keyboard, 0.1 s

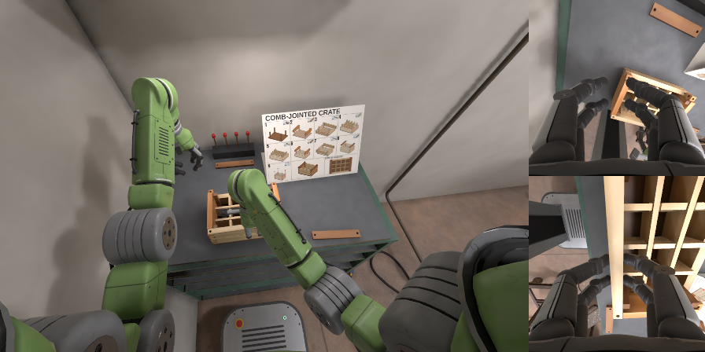R -35 679 283, 2 100 1, -14 0 99, 12, tips 18 -14 145, 18 14 146, -18 13 146, -18 -14 146. L -250 538 430, 0 100 0, 90 0 43, 24, tips 18 20 147, 18 -20 146, -18 -20 147, -18 20 146. Base. Head -6 54. Camera 798, 0 81 59, 100 0 0

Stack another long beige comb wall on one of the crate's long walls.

R> f1 j1 x12 L> x1
